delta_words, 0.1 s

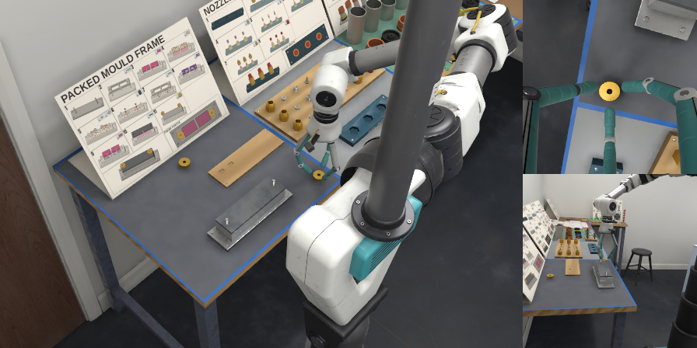R 158 1348 1111, 0 100 0, -51 0 86, 37, tips 0 -25 199, 21 12 199, -22 12 199. Base. Camera 2182, 0 78 63, 100 -1 0

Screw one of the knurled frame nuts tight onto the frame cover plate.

R right 1 down 10 ccw 1 open 1t500500500i500500500m500500500 B500500500
